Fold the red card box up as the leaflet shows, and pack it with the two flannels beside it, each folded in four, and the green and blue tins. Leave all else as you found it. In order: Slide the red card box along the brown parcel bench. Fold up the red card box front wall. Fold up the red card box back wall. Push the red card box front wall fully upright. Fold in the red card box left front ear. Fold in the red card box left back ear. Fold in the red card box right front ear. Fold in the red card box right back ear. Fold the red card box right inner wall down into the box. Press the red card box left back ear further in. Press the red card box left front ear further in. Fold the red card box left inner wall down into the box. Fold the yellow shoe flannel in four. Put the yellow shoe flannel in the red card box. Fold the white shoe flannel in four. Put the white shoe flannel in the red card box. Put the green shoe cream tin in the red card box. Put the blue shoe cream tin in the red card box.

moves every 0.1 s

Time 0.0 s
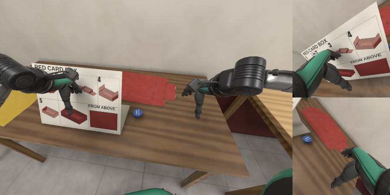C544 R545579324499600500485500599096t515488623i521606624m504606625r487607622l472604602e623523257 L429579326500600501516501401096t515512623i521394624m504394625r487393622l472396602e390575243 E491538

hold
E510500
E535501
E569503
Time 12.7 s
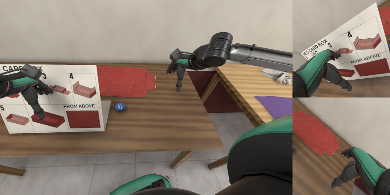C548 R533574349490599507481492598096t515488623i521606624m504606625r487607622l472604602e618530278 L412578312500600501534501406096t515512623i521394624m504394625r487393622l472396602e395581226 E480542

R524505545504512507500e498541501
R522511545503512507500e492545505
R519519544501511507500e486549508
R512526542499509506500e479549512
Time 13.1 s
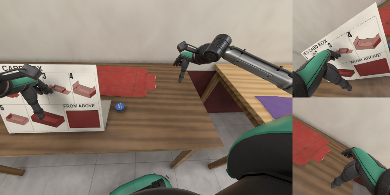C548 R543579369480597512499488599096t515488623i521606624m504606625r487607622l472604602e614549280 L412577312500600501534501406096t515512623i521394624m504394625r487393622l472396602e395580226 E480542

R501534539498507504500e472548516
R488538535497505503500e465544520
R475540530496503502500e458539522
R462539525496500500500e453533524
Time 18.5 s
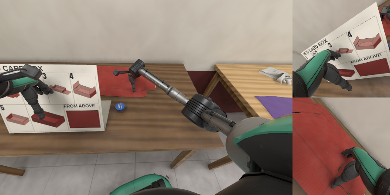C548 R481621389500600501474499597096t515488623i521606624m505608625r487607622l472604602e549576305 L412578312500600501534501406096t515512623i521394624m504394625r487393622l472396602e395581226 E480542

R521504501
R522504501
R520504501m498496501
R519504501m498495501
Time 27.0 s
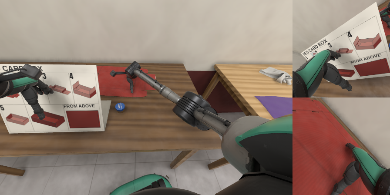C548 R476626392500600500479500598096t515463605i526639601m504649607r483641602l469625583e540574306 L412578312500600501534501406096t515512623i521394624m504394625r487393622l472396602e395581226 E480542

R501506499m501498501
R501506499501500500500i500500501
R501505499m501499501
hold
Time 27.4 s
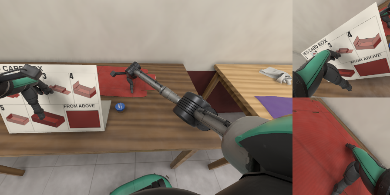C548 R476626393499600500479500598096t515463605i526640601m504648607r483641602l469625583e540574306 L412578312500600501534501406096t515512623i521394624m504394625r487393622l472396602e395581226 E480542

Rm501499502
hold
Rm501498502
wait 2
R503505500
R508505500
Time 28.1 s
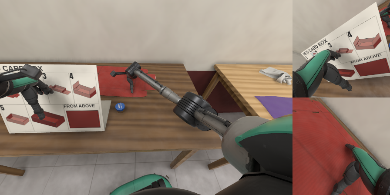C548 R477626393499600501479499598096t515463605i526639602m505648608r483641602l469625583e541575306 L412578312500600501534501406096t515512623i521394624m504394625r487393622l472396602e395581226 E480542

R514505500
R519505501500499499500
R521505501
R523505502
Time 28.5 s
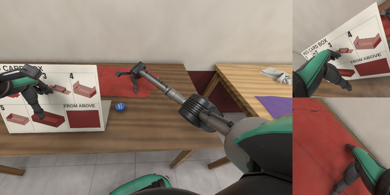C548 R483626393500600500478500597096t517463605i526639602m506648607r483641602l469625583e546576306 L412578312500600501534501406096t515512623i521394624m504394625r487393622l472396602e395581226 E480542

R524505502500500500500
R525505502
R525505501
R523505501499499500500
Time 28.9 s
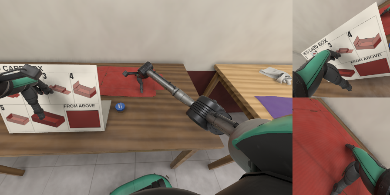C548 R493626394500600500478500597096t517463605i526639602m507648607r483641602l469625583e553578305 L412578312500600501534501406096t515512623i521394624m504394625r487393622l472396602e395581226 E480542

R522505501
R520505501m497500500
R516505501m495499501
R510505501499500499500m493498501
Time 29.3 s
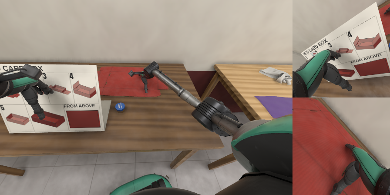C548 R499626394500600500477500597096t516463605i526639602m505649606r483641602l469625583e558578304 L412578312500600501534501406096t515512623i521394624m504394625r487393622l472396602e395581226 E480542

Rm493496502
Rm494495503
Rm497494505
R505504500m502494507
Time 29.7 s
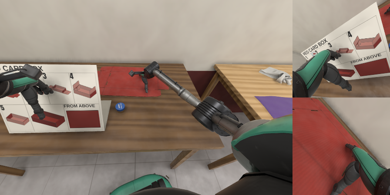C548 R499626394500600499476501597096t516463605i526639602m500648606r483641602l469625583e558578304 L412578312500600501534501406096t515512623i521394624m504394625r487393622l472396602e395581226 E480542

R512505501
R520505503
R524505503
R526506503m500499500
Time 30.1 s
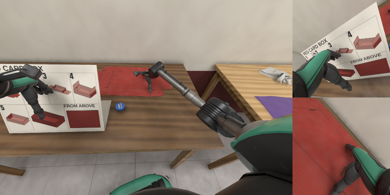C547 R505626395500600500476500597096t516463605i526639602m505648607r483641602l469625583e562578303 L412578312500600501534501406096t515512623i521394624m504394625r487393622l472396602e395581226 E480542

R529506502499499500500
R531505502m498500500
R531505503m497498502
R532505503m496497504
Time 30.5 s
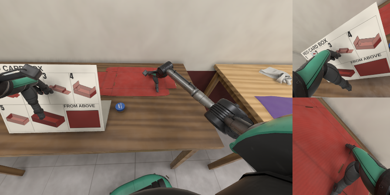C548 R518626397500600499476500597096t517463605i526639602m504650605r483641602l469625583e569578302 L412578312500600501534501406096t515512623i521394624m504394625r487393622l472396602e395581226 E480542

R534505502500499499500m495495506
R536505501
R537505500m501498502
R537505500499499500500m503502498
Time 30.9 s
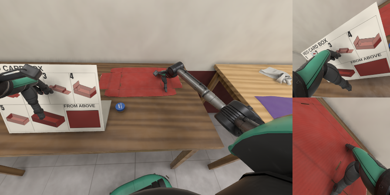C548 R531626397500600500475500597096t517463605i526639602m503650606r483641602l469625583e578577299 L412578312500600501534501406096t515512623i521394624m504394625r487393622l472396602e395581226 E480542

R538505500m504504494
R539505500m502505494
R538504499500499500500m499504494
R537504498m498498502
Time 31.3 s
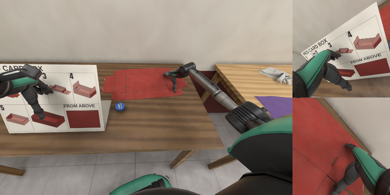C548 R546626397500600499474501596096t517463605i526640602m507656599r483641602l469625583e585575296 L412578312500600501534501406096t515512623i521394624m504394625r487393622l472396602e395581226 E480542

R537504498500498500500i500501498m498495506
R536504497500497500500i499503496m499493507
R535505497501496500500m499493507
R535505496i499500500m498490509r499500500
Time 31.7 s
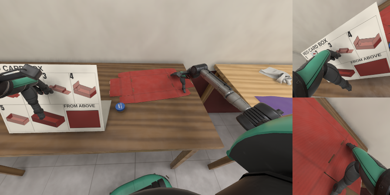C548 R562626396500600500469501595096t517463605i525642598m506651604r483641602l469625583e592572293 L412578312500600501534501406096t515512623i521394624m504394625r487393622l472396602e395581226 E480542

R535505495500497500500i500498503m496486512
R533505494499497500500m495487511
R531506493499498500500m495488510
R530507493499498499500
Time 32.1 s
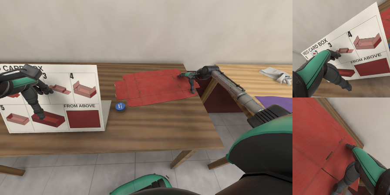C547 R574626394500600501466499594096t516463605i525640601m503647608r483641602l469625583e598570290 L412578312500600501534501406096t515512623i521394624m504394625r487393622l472396602e395581226 E480542

R528506493498498499500
R527506493
R525506494497499500500
R521506494
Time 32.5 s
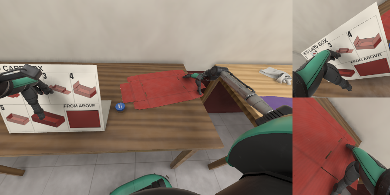C548 R583626393500600501463499593096t516463605i525640601m503647608r483641602l469625583e601568288 L412578312500600501534501406096t515512623i521394624m504394625r487393622l472396602e395581226 E480542

R512506496
R506506497498500499500i501500499m502502498
Rm504503498
R502506499i500499500m505502499
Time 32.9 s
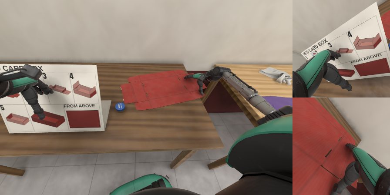C548 R586626392500600501463500593096t516463605i526640601m505650605r483641602l469625583e602567287 L412578312500600501534501406096t515512623i521394624m504394625r487393622l472396602e395581226 E480542

Rm505500501
R494500497i500500501m502497504
R485494493499499500500m500493506
R474492493499498500500m497499501
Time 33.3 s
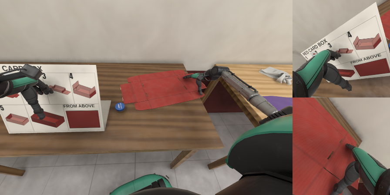C548 R581624390501600500463500593096t515463606i526640602m507647609r483641602l469625583e603567286 L412577312499600501534501406096t515512623i521394624m504394625r487393622l472396602e395581226 E480542

R466495494499497500500m495503495
R458498497499497500500i500500499m497501497
R466500499500498500500i500501499m500499501
R484500501i500500499
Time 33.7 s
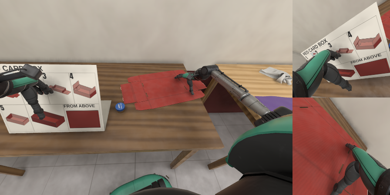C548 R567624389501600499460501591096t515464606i526640601m503649606r483641602l469625583e601569287 L412578312500600501534501406096t515512623i521394624m504394625r487393622l472396602e395580226 E480542

hold
hold
R499500500
R489502499
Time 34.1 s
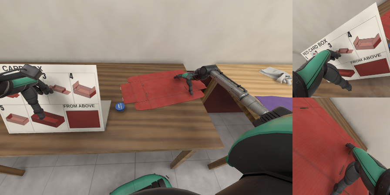C548 R566624389501600499460501591096t515464606i526639601m504649607r483641602l469625583e600569287 L412577312500600501534501406096t515512623i521394624m504394625r487393622l472396602e395581226 E480542

R476506499
R466508499
R461508498m501499500
R459509497m503497502
